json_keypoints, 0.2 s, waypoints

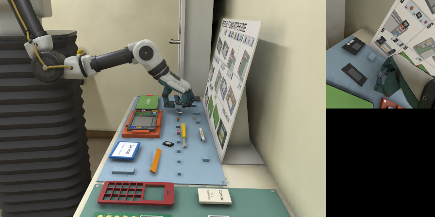R 523 -275 830, 1 7 -100, 98 -18 0, 11, tips 18 29 106, 18 65 107, 7 44 74, -10 40 66, -21 39 59. Base. Camera 361 -1104 1132, 12 93 -34, 99 -13 0
{"arm": {"points": [521.3, -283.3, 949.3, 507.4, -272.1, 829.7, 537.8, -277.6, 829.6], "thumb": [17.7, 28.6, 106.3], "index": [17.8, 65.3, 107.3], "middle": [6.5, 43.6, 74.1], "ring": [-10.2, 40.1, 66.0], "little": [-21.4, 39.2, 59.3]}, "base": [0.0, 0.0, 0.000]}

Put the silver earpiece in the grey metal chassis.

{"arm": {"points": [521.2, -284.0, 947.3, 510.8, -273.4, 827.6, 534.4, -277.7, 827.6], "thumb": [17.7, 33.6, 106.3], "index": [17.8, 61.3, 108.3], "middle": [6.5, 43.6, 74.2], "ring": [-10.3, 40.4, 65.5], "little": [-21.1, 39.2, 59.3]}, "base": [-0.4, -0.7, 0.000]}
